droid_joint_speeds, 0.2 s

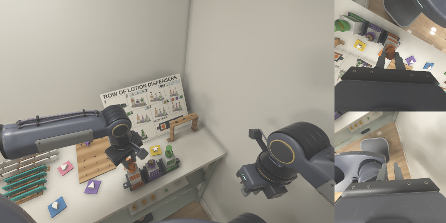R joints -14 -37 -3 132 -21 89 14, 167 -270 240, 0 0 -100, 0 -100 0, 20. L joints 19 35 65 113 -48 76 -73, 355 73 167, 1 0 -100, -61 79 0, 25. Torso joints 529. Base. Camera 50 -15 697, 71 -13 -69, -17 -98 0

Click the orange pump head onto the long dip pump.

[0.00, -0.01, 0.00, 0.00, 0.00, 0.01, 0.00, 0.82, 0.00, -0.12, 0.11, -0.11, 0.16, 0.15, -0.08, 0.87, 0.000, 0.000, 0.000, 0.00]
